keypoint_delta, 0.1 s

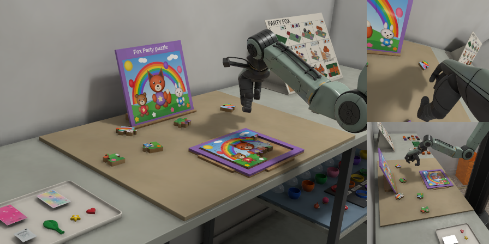R 223 526 1568, 2 100 -1, 1 1 100, 30, tips 22 23 129, 22 90 130, 8 52 90, -13 48 80. Base. Camera 585, 2 35 94, 100 -6 0

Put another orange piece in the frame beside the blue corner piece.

R486501540509500496523499504t500500500i500500500m500500500r500500500 B500500500
